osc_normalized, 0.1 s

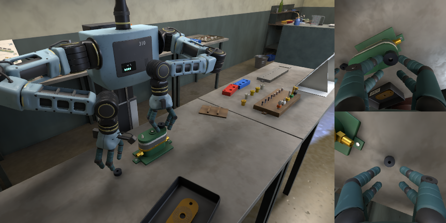R 315 -282 66, -9 -6 -99, 57 -82 0, 37, tips 19 -27 131, 19 27 131, -19 27 131, -19 -27 131. L 341 -59 117, 10 -5 -99, 45 89 1, 27, tips 18 22 132, 19 -22 131, -19 -22 131, -19 22 131. Base. Camera 834 -503 554, -63 60 -49, 70 72 -2

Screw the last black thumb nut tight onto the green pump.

[0.000, 0.000, 0.000, 0.000, 0.000, 0.000, 0.33, 0.000, 0.000, 0.000, 0.000, 0.000, 0.000, 0.000, 0.000, 0.000, 0.000, 0.000, 0.000, 0.000, 0.002, -0.001, 0.008, -0.010, 0.004, 0.81, 0.000, 0.015, 0.001, 0.000, -0.012, 0.001, 0.000, 0.018, 0.000, 0.000, 0.010, 0.000, 0.000, 0.000, 0.000]
